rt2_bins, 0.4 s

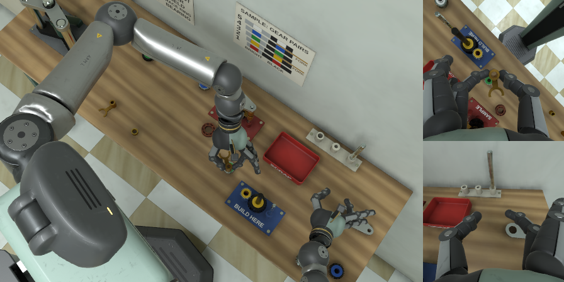R 625 -232 117, 82 30 -48, 34 -94 1, 43, tips 0 -31 145, 23 101 130, 0 29 147, -23 100 132. L 439 29 183, -28 -36 -89, -80 61 1, 14, tips 0 18 145, 23 -78 145, 0 -14 147, -23 -78 145. Base. Camera 154 -229 1448, 22 26 -94, 76 -65 0

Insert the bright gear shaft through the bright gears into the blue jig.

0 194 154 125 133 120 129 168 128 128 128 128 129 127 128 128 128 128 128 128 140 56 143 129 128 193 254 128 128 128 128 128 128 128 128 128 128 128 128 128 128 128
